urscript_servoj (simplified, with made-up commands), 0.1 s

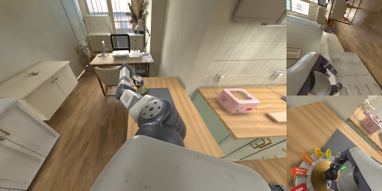R joints 56 37 64 37 -74 -92 88, 344 -789 88, 0 0 -100, -91 -41 0, 26, tips 16 26 124, 24 68 125, 6 67 124, -10 42 57, -22 41 52. L joints 93 93 -80 125 99 -49 -48, 480 339 324, 55 15 -82, -35 93 -6, 12, tips 15 -28 125, 16 -66 126, 7 -43 74, -10 -40 66, -22 -39 59. Torso joints 782. Base. Head -73 42. Camera 75 -80 641, 22 -71 -67, -96 -29 0
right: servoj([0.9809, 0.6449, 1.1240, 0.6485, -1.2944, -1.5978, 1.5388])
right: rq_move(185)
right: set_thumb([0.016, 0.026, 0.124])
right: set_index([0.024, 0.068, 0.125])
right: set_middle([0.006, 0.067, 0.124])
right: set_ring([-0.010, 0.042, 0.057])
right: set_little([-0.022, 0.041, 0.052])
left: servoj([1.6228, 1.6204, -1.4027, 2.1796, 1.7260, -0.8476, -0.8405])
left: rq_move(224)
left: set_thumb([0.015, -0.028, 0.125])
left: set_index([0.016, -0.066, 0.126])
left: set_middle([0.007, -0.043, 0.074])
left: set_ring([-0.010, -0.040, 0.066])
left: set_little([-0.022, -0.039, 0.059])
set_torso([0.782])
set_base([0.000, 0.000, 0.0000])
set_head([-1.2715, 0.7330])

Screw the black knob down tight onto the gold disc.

right: servoj([0.9883, 0.6544, 1.1207, 0.6324, -1.2959, -1.6086, 1.5458])
right: rq_move(183)
right: set_thumb([0.015, 0.025, 0.124])
right: set_index([0.024, 0.070, 0.125])
right: set_middle([0.006, 0.069, 0.124])
right: set_ring([-0.010, 0.041, 0.058])
right: set_little([-0.021, 0.041, 0.053])
left: servoj([1.6228, 1.6212, -1.4026, 2.1787, 1.7276, -0.8479, -0.8423])
left: set_thumb([0.015, -0.027, 0.125])
left: set_index([0.015, -0.066, 0.126])
left: set_ring([-0.010, -0.040, 0.065])
left: set_little([-0.021, -0.039, 0.059])
set_base([0.000, 0.000, -0.0002])
set_head([-1.2687, 0.7328])
